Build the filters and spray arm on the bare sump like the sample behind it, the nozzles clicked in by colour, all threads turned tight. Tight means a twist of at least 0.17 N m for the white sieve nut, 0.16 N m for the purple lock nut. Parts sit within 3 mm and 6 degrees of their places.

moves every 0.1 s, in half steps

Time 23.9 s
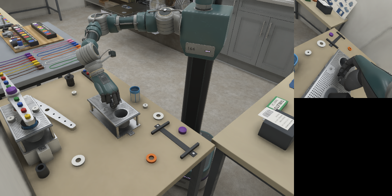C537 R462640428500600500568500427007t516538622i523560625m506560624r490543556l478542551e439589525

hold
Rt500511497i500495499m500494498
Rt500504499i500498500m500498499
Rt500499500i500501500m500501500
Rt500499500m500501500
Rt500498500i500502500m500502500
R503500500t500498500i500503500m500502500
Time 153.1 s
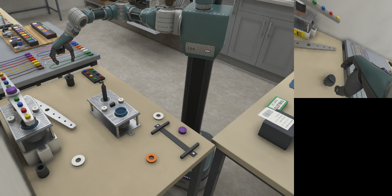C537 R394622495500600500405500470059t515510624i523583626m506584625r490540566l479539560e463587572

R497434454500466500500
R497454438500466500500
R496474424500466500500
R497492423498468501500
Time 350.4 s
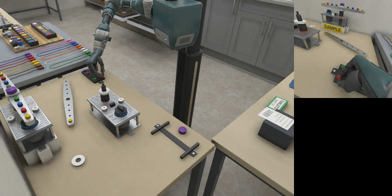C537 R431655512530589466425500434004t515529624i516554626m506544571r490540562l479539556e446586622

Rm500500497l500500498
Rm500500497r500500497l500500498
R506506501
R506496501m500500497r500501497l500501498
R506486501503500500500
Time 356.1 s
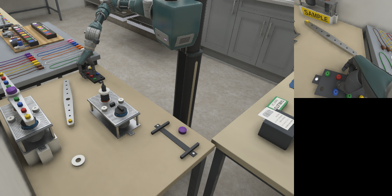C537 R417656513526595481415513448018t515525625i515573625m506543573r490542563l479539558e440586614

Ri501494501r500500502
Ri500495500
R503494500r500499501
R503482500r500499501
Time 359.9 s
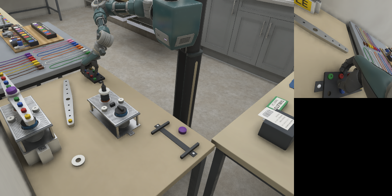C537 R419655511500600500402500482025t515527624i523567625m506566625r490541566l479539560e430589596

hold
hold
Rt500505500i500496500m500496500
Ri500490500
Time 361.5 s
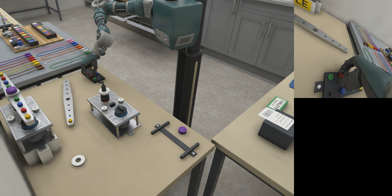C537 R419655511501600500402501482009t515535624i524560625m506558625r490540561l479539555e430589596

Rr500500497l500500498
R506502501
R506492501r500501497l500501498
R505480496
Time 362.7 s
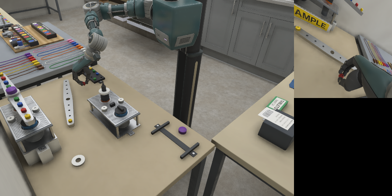C537 R417648479501600501404501472008t515535624i524557625m506558624r490542556l478541551e423587569

R494498393498490501500t498507498r500501499l500501500
R492498391498490501500
R494498393498490501500
R494500393498490501500
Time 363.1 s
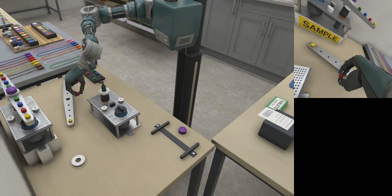C537 R415648457501600501406501466008t514535624i523557625m506558625r490543556l478542551e424588549

R494502393498490501500e522504409
R493504395500492503500e528500406
R493504398500492503500
R494508413498492501500
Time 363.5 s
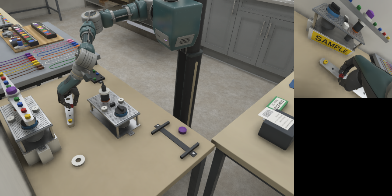C537 R414649435501600501409501460008t514535624i523557625m506558625r490543556l478542551e430588530

R496514437498494501500
R498514466498496501500
R500508487
hold
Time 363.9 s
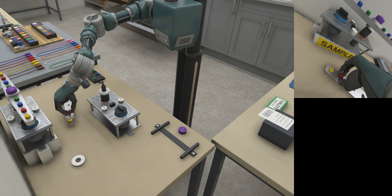C537 R413651428500600501410501457008t514535624i523557625m506558625r490543556l478542551e434591522

hold
R503500500
R503502500t499506498i500499500m500497499
R500504500t499505499
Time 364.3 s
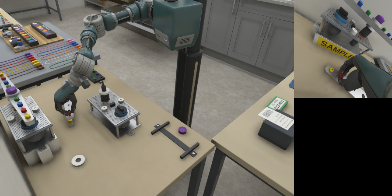C537 R413651428500600501410500457008t514535624i524558625m506559625r490543556l478542551e434591522

R500506500500500503500t499504499
R501504502t499503499r500500501
R504504502t499502499i500499500l501499501
R501502502t499501499i500501500r500499502l501499502
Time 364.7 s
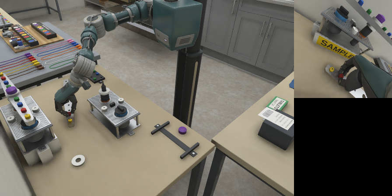C537 R413652429499600500410499457009t514534624i524557625m506559625r490543557l478542552e434592523

R502502499r500499503l501499502
R503502500t500502500m500497499l501499502
Ri500499500m500498500
hold
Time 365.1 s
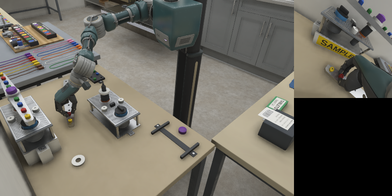C537 R413653429499600500410499457010t514533624i524558625m506558625r490542559l479540554e434592523

hold
R502500499503500498500
R500500497506500495500
hold
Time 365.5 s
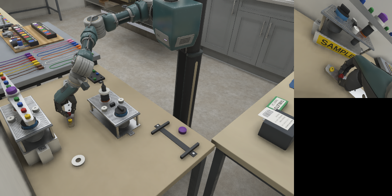C537 R413653428501600503410503457010t514533624i524558625m506558625r490542560l479540554e434592521

hold
hold
Rt500502499m500499499r500500501l500500501
Rt500501500r500500501l500500501
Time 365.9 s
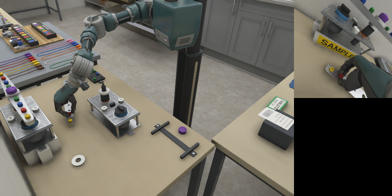C537 R413653428501600503410503457010t514533624i524558625m506558625r490542560l479540554e434592521

Rt500499500i500501500m500501500r500500499l500500499
Rt500498500i500502500m500501500r500500499l500500499
Rt500498500i500503500m500502500
Rt500497500i500503500m500503500
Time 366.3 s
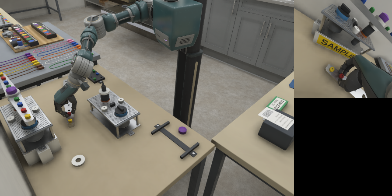C537 R413653428501600503410503457014t514531624i524560625m506560625r490542559l478540554e435592521

Ri500504500m500504500r500500501l501500501
Rt501499500r500499503l500500502
Rr500499505
Rr500499505
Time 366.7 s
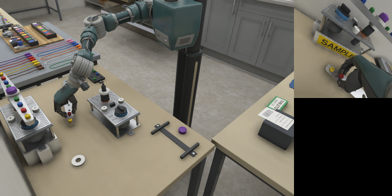C537 R413653428501600503410503457019t514529624i524563625m506563625r490541563l478540555e434592521

Rr500499503l500500502
R503494500r500500502
R503490500
R501490502498500501500l500500502
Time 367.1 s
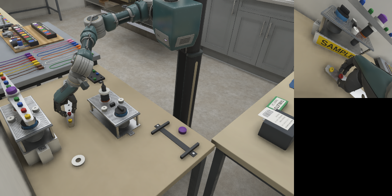C537 R413652428501600503410502457019t515530624i524563625m506563625r490540566l478540557e434591521

R500492503494500502500
hold
R501498502l501499501
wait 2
Rt500503500i500498500m500498500
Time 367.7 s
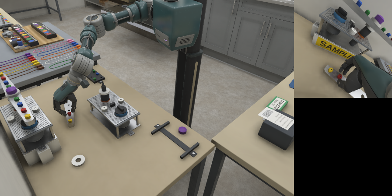C537 R412651429501600500410501457019t515530624i524563625m506563625r490540566l479539559e433591523

Rt500505500i500496500m500496500
R503498500
Rt500504500i500496500m500496500
Rt500504500i500496500m500496500
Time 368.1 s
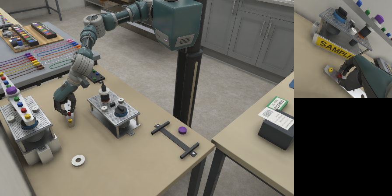C537 R412651429501600500410501457011t515534624i524560625m506560625r490540566l479539559e433591523

Rt500504500i500496500m500496500
Rt500504500i500495500m500496500
Rt500499500i499500500m500496500
Rt501502499i499499499m500500499
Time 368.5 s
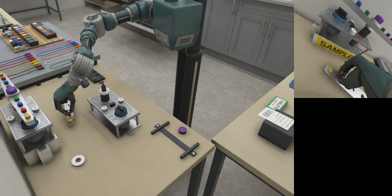C537 R412651429501600500410501457005t514536625i524556626m506556626r490540566l479539559e433591523

Rt501507498i499497499m500499499r500500498l500500499
Rt501506498i500498499m500500499r500500497l500500497
hold
Rt500503499m500498499r500500497
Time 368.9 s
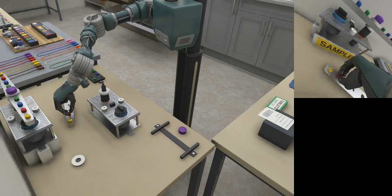C537 R412651429501600500410501457003t515538624i524556625m506556625r490540563l479539557e433591523

Rr500501498l500501498
Rr500501498
hold
hold
hold
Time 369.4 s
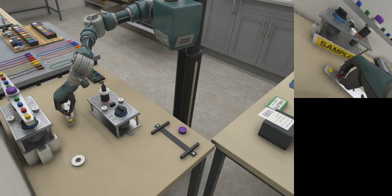C537 R412651429501600500410501457003t515538624i524556625m506556625r490541561l478540555e433591523

R503498500
hold
R502498503
hold
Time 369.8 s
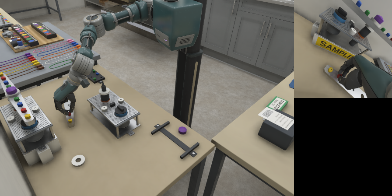C537 R413651429501600500410501457003t515538624i524556625m506556625r490541561l478540555e433591523

hold
hold
R503502500
R502506503
hold
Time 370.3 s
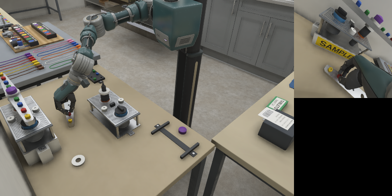C537 R413651429500600500410501457002t515538624i524556625m506555625r490541561l478540555e433591523

hold
hold
R503510500t500504499i499498500m500498499r500500499l501500499
R501514502
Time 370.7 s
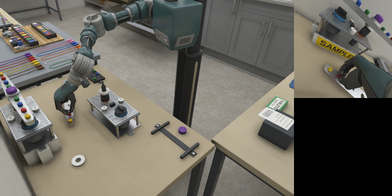C537 R413651429500600500410500457002t515538624i524556625m506555625r490541561l478540555e433591523

R504514502r500501498e502498496
Re502500496
hold
hold
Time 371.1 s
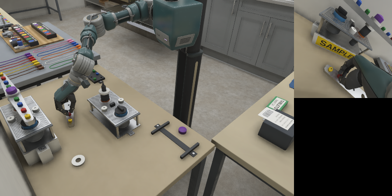C537 R413651429500600500410500457002t514539624i524556625m506555624r490542559l479540554e433591523

R502518503
R502522503
R505522503
R505520503
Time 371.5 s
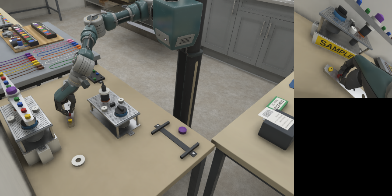C537 R412652429500600500410500457002t514539624i524556625m506555624r490542559l479540554e433591523

hold
hold
R505524503
R507528505
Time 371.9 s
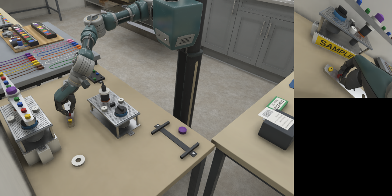C537 R412652429500600499410500457002t514539624i524556625m506555624r490542559l479540554e433591523

R507528505
R505522503
hold
hold
R503506500
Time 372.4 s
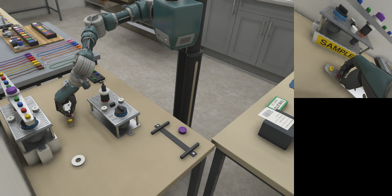C537 R413653429500600499410500457002t514538624i524556625m506555624r490542559l479540554e433592523

R503494498
R503492498
hold
Rt502504499m500499500
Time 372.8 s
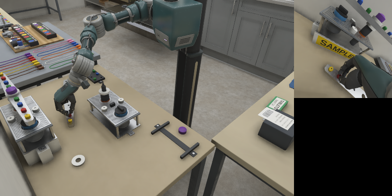C537 R413652429501600500410501457000t514540623i523555625m506555624r490542559l479540554e433591523

R503496500t501502500
Rt501501500r500500501
hold
R504492505500498500500t500499500i500501500m500501500r500499501l500500501
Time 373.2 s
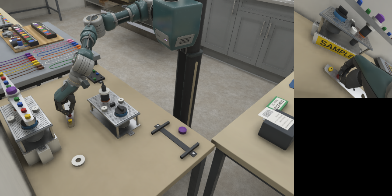C537 R413652429501600500410501457000t515541623i523554625m506554624r490542560l479540554e433591523

R505480516500492500500t500494501i501505501m500506501r500499503l500500502
R507474538500482500500t500488501i501511501m500511501r500499505l500499504
R511480565500472500500t500487501i501511501m500511501l500499504e464480577
R515488583500466500500i500508500r500499503l500499503
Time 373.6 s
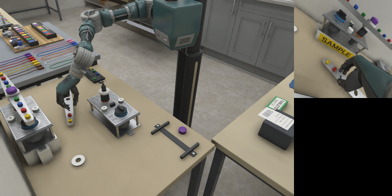C537 R414647439500600500417500444020t515530624i524565626m506565626r491541565l479539558e429588533

R517492589500464500500
R518496590502462499500r500500501l500500501
R517498589502462499500
R517498589500462497500
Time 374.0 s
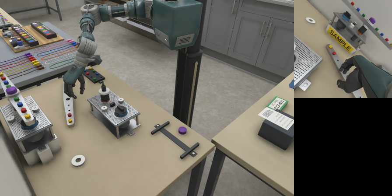C537 R417647457500600501435500424025t515527624i524567626m506567626r491540566l478539559e423587555

R517498586499464498500e498490604
R516498587499464498500e504486599
R517500586500462500500
R517500589502462499500
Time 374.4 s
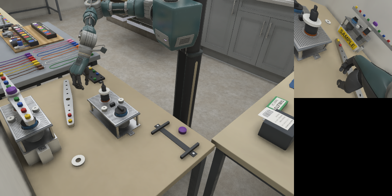C537 R420646476499600500457500410025t515527625i524567626m506567626r491540566l478539559e424584577

R517498589502464499500
R516500587500464500500
R517500586500462500500
R516502587502462499500e536486584
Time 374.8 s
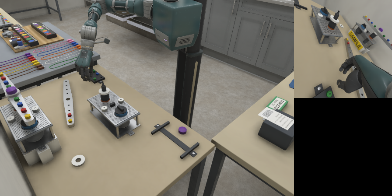C537 R423646492499600500479500402025t515527625i524567626m506567626r491540566l478539559e429583597

R516502587502462499500
R517504586500462500500
R517506586500462500500
R514510576500468500500
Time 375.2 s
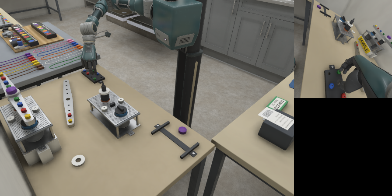C537 R426647513499600500508500400025t515527625i524567626m506567626r491540566l478539559e438582612

R512518554502476499500
R508518529502484499500
R503510510
hold
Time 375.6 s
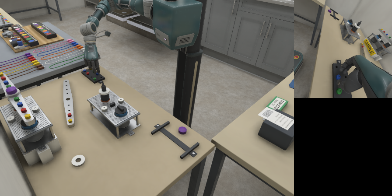C537 R427650518500600500518500402025t515527625i524567626m506567626r491540566l478539559e442583617

hold
hold
R502514499
R502528499
R503532500
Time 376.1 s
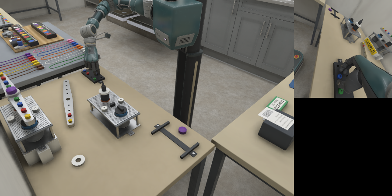C537 R426653518500600501518501402025t515527625i524567626m506567626r491540566l478539559e442584617

R504524499
R504512499
hold
hold
Rt500506500i500495500m500495500
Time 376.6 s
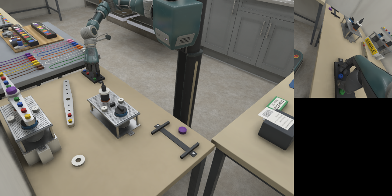C537 R426655518499600500518500402024t515526624i524566625m506566625r491540566l478539559e441585616

hold
Ri500495500m500495500
Rt500508499i500494500m500495500
hold
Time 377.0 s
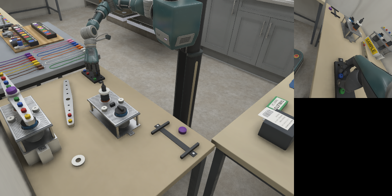C537 R426655518499600501518501402015t515529625i524560626m506559625r491540566l478539559e441585616

Rt500508499
Rt500504499m500499499
Rt501508498i499497499m500497499r499500499l501500499
Rt501511497i499495498m500496498r500500497l501500497
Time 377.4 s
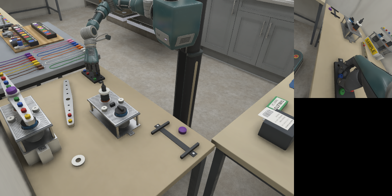C537 R426655518500600500518500402009t515533624i524558625m506557625r490540565l479539559e441585616

Rm500496498
Rt501510497i499495498m500496498r500500497
Rr500500497l501500498
hold
Rr500500497l500500498
Rr500500497l500500498
